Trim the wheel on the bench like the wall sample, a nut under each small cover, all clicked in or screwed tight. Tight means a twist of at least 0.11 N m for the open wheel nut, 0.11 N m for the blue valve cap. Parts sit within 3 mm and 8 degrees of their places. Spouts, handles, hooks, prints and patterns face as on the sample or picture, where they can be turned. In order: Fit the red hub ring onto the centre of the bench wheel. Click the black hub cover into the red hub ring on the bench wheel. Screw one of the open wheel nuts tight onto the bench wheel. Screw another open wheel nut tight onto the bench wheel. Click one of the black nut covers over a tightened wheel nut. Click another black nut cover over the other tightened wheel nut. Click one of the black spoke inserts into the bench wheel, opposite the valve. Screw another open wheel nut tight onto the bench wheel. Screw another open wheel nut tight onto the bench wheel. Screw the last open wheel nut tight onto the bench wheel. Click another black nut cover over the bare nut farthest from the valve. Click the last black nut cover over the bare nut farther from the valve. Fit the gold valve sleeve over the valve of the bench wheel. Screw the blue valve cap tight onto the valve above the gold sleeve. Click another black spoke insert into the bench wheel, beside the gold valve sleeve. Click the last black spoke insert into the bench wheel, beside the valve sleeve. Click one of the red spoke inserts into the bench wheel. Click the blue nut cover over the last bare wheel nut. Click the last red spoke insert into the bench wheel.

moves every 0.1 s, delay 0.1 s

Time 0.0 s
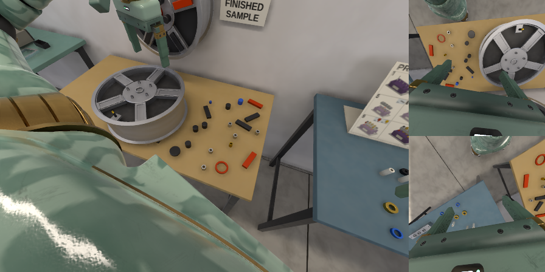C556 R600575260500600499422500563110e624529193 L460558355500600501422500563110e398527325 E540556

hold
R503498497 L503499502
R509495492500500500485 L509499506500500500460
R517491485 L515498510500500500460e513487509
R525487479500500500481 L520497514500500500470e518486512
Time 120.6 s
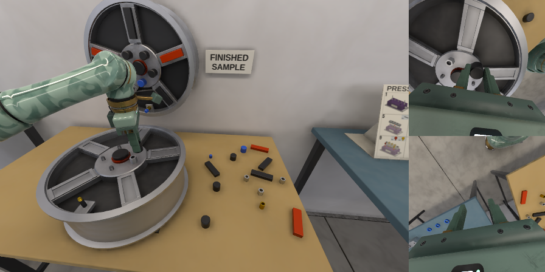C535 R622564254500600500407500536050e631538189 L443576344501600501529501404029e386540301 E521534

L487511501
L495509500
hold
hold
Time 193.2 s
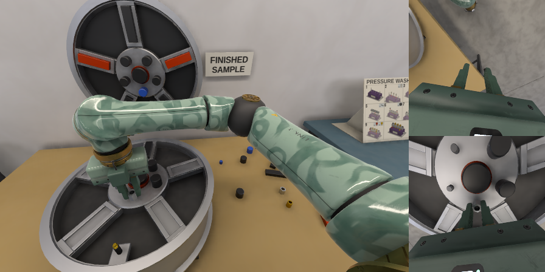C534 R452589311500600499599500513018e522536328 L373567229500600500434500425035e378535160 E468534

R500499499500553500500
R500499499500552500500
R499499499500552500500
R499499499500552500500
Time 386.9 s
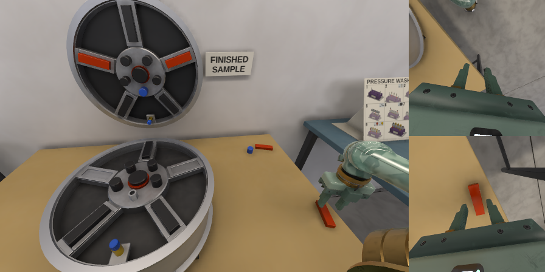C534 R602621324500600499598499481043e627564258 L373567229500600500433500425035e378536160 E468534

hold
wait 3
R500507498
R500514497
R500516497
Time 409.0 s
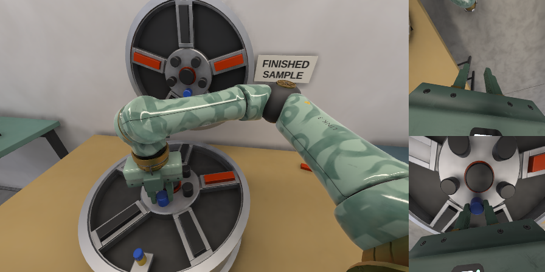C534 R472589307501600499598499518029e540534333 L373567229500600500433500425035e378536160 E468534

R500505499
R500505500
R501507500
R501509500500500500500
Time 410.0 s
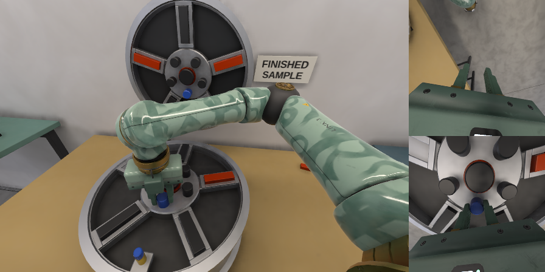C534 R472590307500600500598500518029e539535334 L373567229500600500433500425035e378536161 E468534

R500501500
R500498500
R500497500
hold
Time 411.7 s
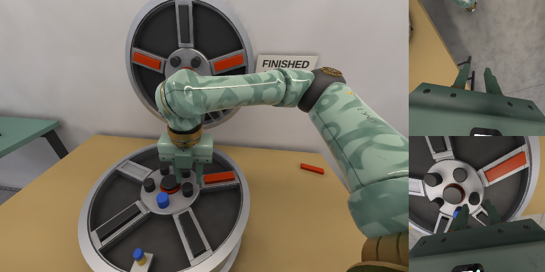C534 R494579317500600500599500487038e565527332 L373567229500600500433500425035e378536160 E468534

R547500521500519499500
R547500521500519500500
R547502520500519500500
R548504520500519499503
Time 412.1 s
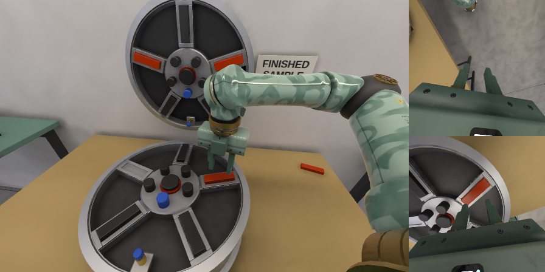C534 R514580327499600500591500459038e586530325 L373567229500600500433500425035e378536160 E468534

R547505520500519499500
R547508521500519499500
R546510521500519499500
R546512520500519499500
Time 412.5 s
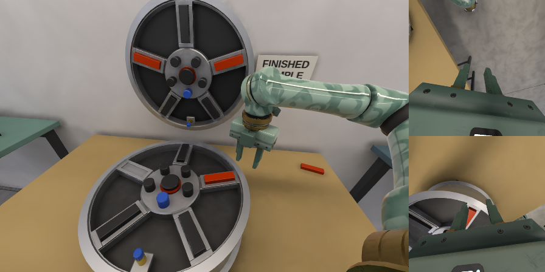C534 R534583336500600499576500435041e603536315 L373567229500600500433500425035e378536160 E468534

R546515520500519499500
R545517519500519499500
R544517519500519499500
R544517520500519499500
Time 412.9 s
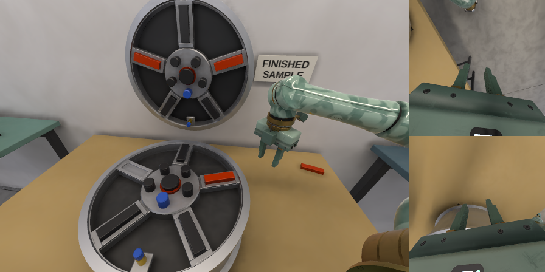C534 R554590345500600499554499416041e613542305 L373567229500600500433500425035e378536160 E468534

R544517520501519499500
R544516519501519499500
R544516519500519500500
R544517520500518500503e505506490
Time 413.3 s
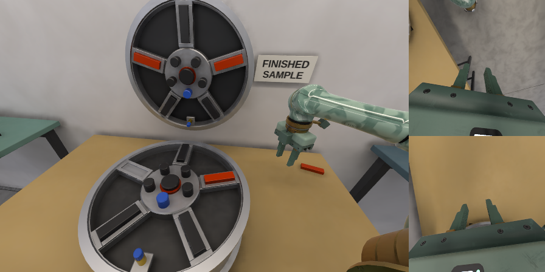C534 R573597354500600499527499404041e618545298 L373567229500600500433500425035e378536160 E468534

R543517520501518499500e503506493
R543516520501519499500e501503496
R544516519501519499500e499500499
R544516519501519500500e498501502
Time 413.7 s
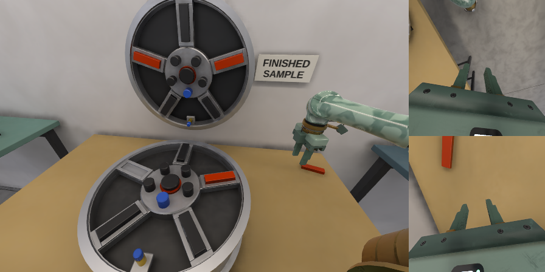C534 R592604362500600499498499400041e619546296 L373567229500600500433500425035e378536160 E468534

R543517520500519500500
R542517520500518499500
R540518518501517499500
R536518516501516499500
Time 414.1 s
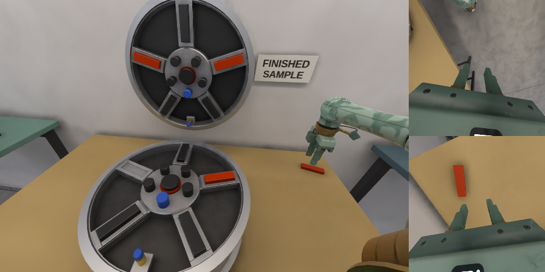C534 R611612371500600498471498404044e616546300 L373567229500600500433500425035e378536160 E468534

R527519513501513499500
R518518510501508499500
R509514506501504500500
R503509502
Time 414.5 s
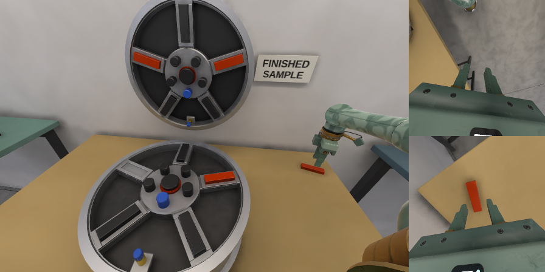C534 R620620375500600499458499409044e612546306 L373567229500600500433500425035e378536160 E468534

R501504500
R500501500
hold
hold
hold
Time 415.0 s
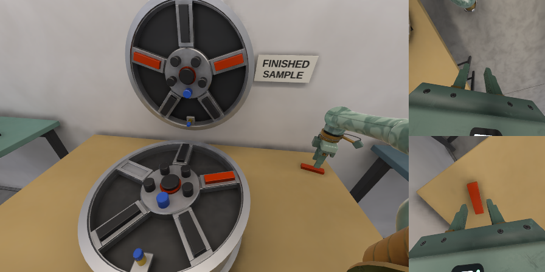C534 R620621375500600499458499409044e612546307 L373567229500600500433500425035e378536160 E468534

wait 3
R500507500
R500514501
R500517501
R500515501500500499500
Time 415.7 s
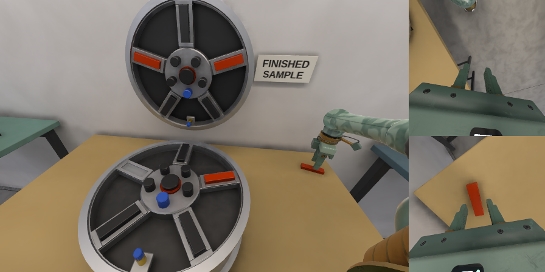C534 R620625375500600499458499409044e610547309 L373567229500600500433500425035e378536160 E468534

R501511500
R501506500
R500502499
R500500499
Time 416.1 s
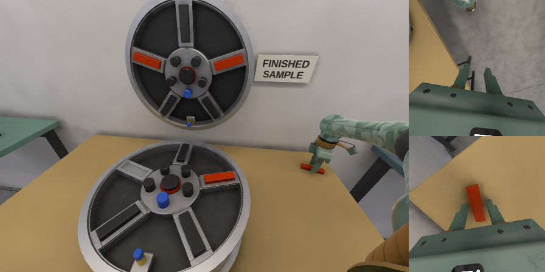C534 R620630376501600499457499409044e609548310 L373567229500600500433500425035e378536160 E468534

hold
R500500500500500500460
R500500500500500500460
R500499500500500500461
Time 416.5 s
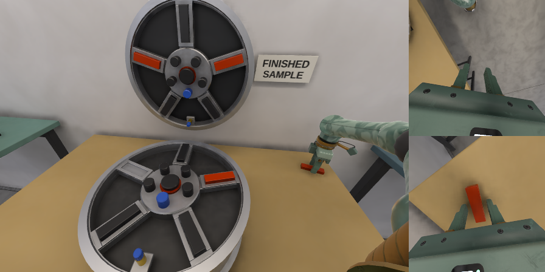C534 R620630375501600499457500409026e609548310 L373567229500600500433500425035e378536160 E468534

hold
hold
hold
R500490500
R498479499500499500500
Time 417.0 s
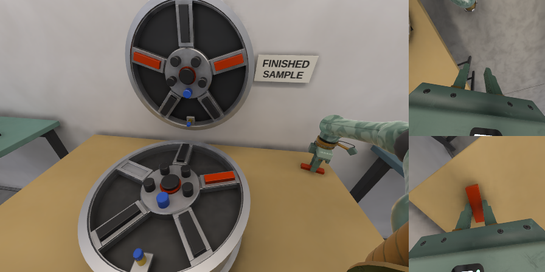C534 R620629376501600499458499409025e609547309 L373567229500600500433500425035e378536160 E468534

R490470495500492500500
R480466491500484500500
R470468488500480500500
R463473486499479500500
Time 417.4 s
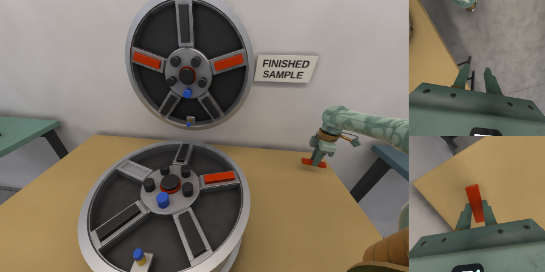C534 R614616373501600500473500404025e615545302 L373567229500600500433500425035e378536160 E468534

R459478485499478501500
R457480484499477501500
R457481483499477501500
R456481483499477501500
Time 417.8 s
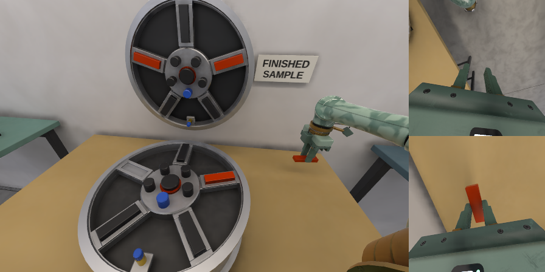C534 R596606366501600500506500400025e618545298 L373567229500600500433500425035e378536160 E468534

R456481483500477500500
R456481483500477500500
R456481484499477501500
R456481484499477501500
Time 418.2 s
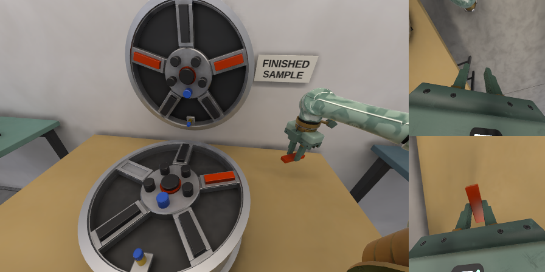C534 R577598359501600501540500408025e617544300 L373567229500600500433500425035e378536160 E468534

R456481483499477501500
R456481483499478500500
R456481484499478500500
R456481484499477500500e483489520 Le500501500
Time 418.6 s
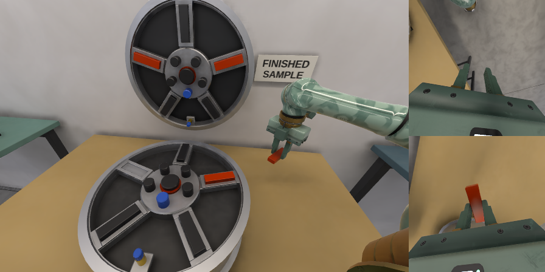C534 R558589352501600501568500427025e612542307 L373567229500600500433500425035e378536160 E468534

R457481484499477501500e481487521
R457482484500478501500e479486521
R455484486500478501500
R454486488499478500500
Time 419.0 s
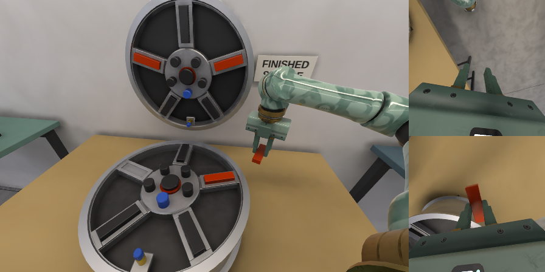C534 R538582345501600501589500455025e601536316 L373567229500600500433500425035e378536160 E468534

R454489490499478500500
R453491491500478501500
R452494493500478501500
R451497496500478501500
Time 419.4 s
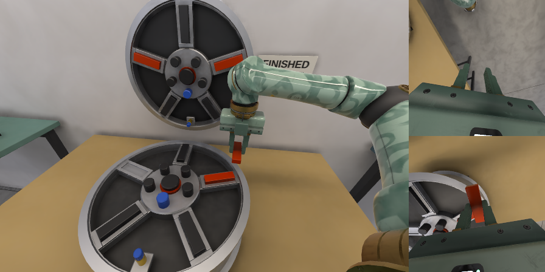C534 R517577341501600500599499488025e585531326 L373567229500600500433500425035e378536160 E468534

R451498497500478501500
R451499498500478501500
R451500498500478501500
R451500498501478501500
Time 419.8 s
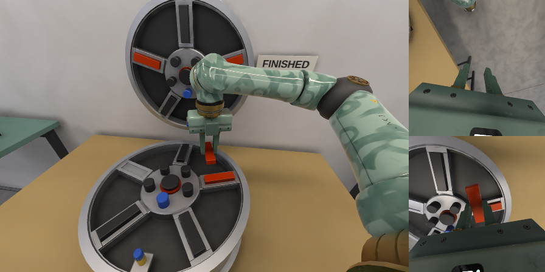C534 R496577339500600499597500522025e564531333 L373567229500600500433500425035e378536160 E468534

R451500499501478501500e451501505
R451499499500478500500
R451500499500478500500
R452500499501478501500
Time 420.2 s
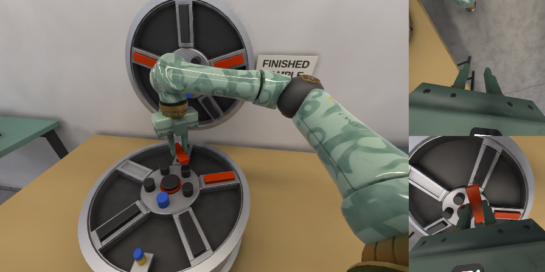C534 R474576338501600499584500554025e542531333 L373567229500600500433500425035e378536160 E468534

R452501499501478501500
R452503499501478501500
R455509499500479501500
R461515500501481501500
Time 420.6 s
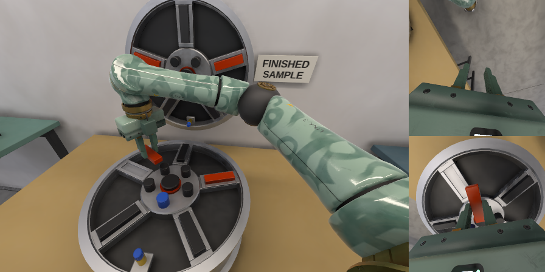C534 R452578337501600499561500579025e520536327 L373567229500600500433500425035e378536160 E468534

R474520500501485501500
R486521501501490501500
R495517502501495500500
R499511501
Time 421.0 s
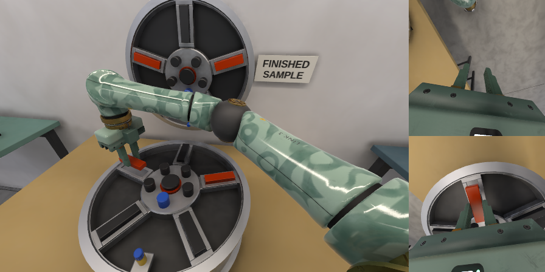C534 R442586337501600499544500590025e512543323 L373567229500600500433500425035e378536160 E468534

R501505500
R501501500
hold
hold
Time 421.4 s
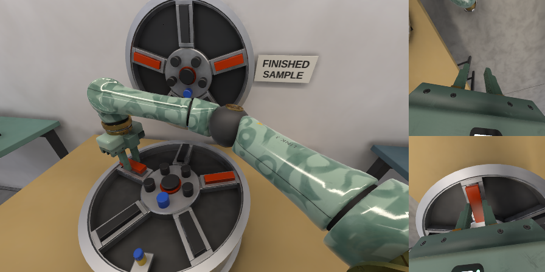C534 R442588337501600500544500590025e512543324 L373567229500600500433500425035e378536160 E468534

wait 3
R501501500
R501503500
R500504499
R500504499
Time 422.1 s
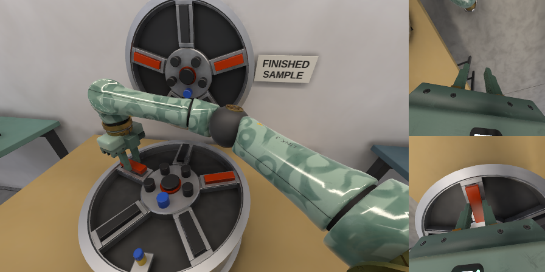C534 R442589337501600500544500590025e512544324 L373567229500600500433500425035e378536160 E468534

R500504499
R501504500
R501504500
R500504500
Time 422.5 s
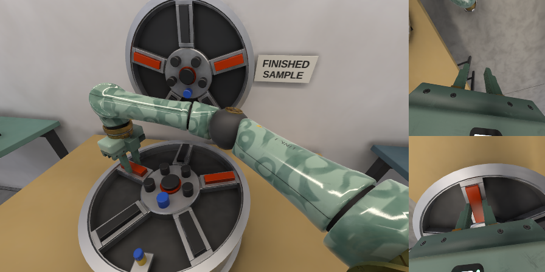C534 R442591337501600500544500590025e512546324 L373567229500600500433500425035e378536160 E468534

R500505500499500500500
R500507500
R500509500
R500511500
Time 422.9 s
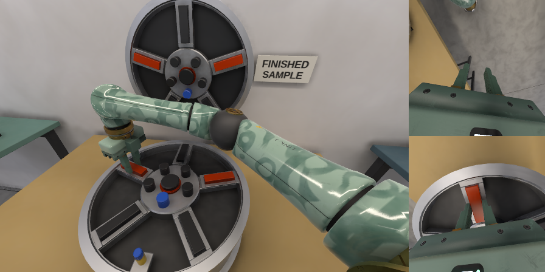C534 R441592337500600500544500590025e512546324 L373567229500600500433500425035e378536161 E468534

R500513500
hold
hold
R500508500
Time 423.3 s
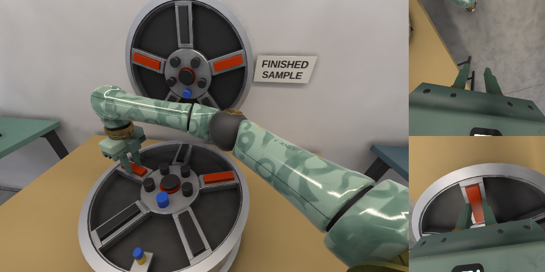C534 R441592337500600500544500590025e511546324 L373567229500600500433500425035e378537161 E468534

R500505500
R500501500
R500498500
R500497500
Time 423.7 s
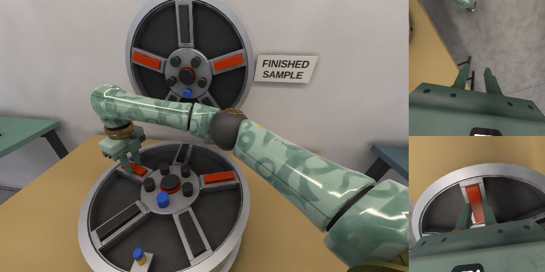C534 R442592337500600499544501590025e512546324 L373567229500600500433500425035e378536160 E468534

hold
hold
R500497500500500500510
R500498500500500500509
hold
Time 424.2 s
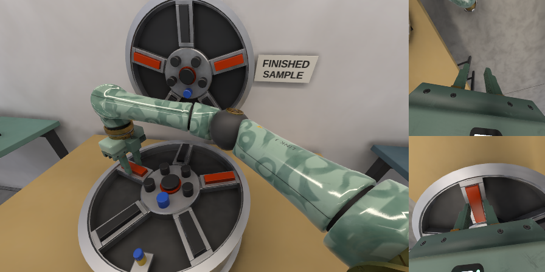C534 R442591337500600499544501590035e512546324 L373567229500600500433500425035e378536160 E468534

R500499499
R501492500
R505484500
R519480499
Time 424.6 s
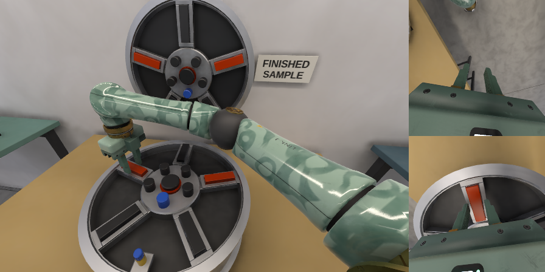C534 R442589337500600499544501590034e513544324 L373567229500600500433500425035e378536160 E468534

R534480497
R544482497
R549486497
R551489497
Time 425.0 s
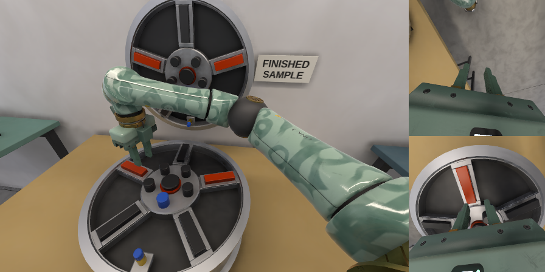C534 R457581336500600500544500590034e531539332 L373567229500600500433500425035e378536160 E468534

R552490496
R552490496
R552490496
R552490496
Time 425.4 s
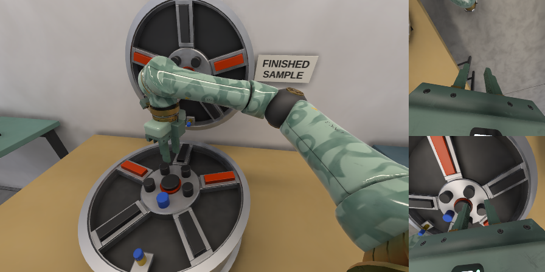C534 R479576335499600500543500590034e553537334 L373567229500600500433500425035e378536160 E468534

R552490497
R551490497500500500500
R550490496
R546491496
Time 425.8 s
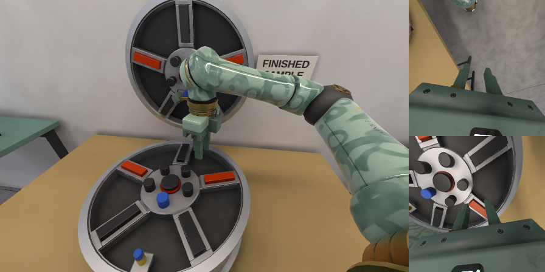C534 R502572334499600500543500590034e575535331 L373567229500600500433500425035e378536160 E468534

R540493497
R532494498
R525495498
R515498499
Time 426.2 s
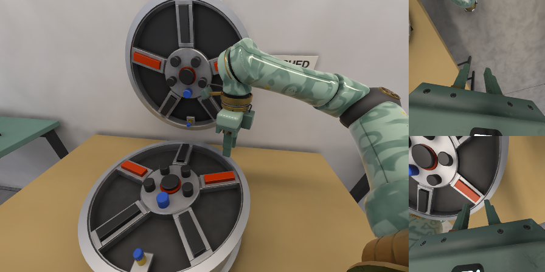C534 R518569333499600500544500590034e588535325 L373567229500600500433500425035e378536160 E468534

R507502500
hold
hold
hold
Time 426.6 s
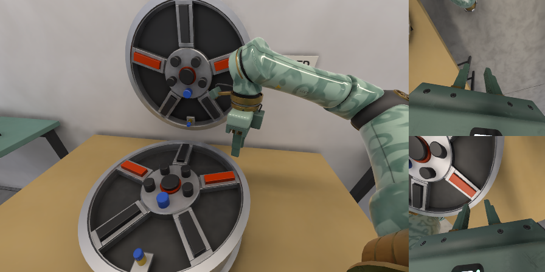C534 R521569333499600500543500590034e590535324 L373567229500600500433500425035e378536160 E468534

hold
hold
hold
hold
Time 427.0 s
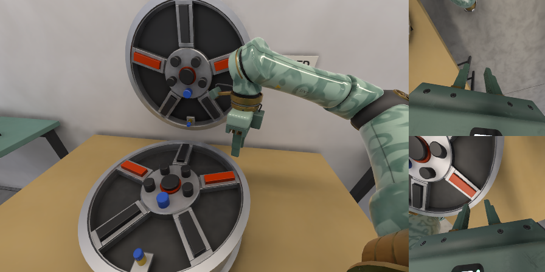C534 R521569333500600500544500590034e590535324 L373567229500600500433500425035e378536160 E468534

hold
hold
hold
hold
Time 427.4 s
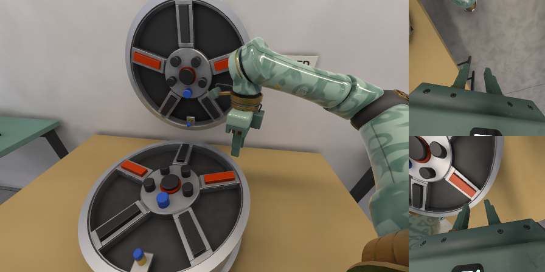C534 R521569333500600500544500590034e589535324 L373567229500600500433500425035e378536160 E468534

done
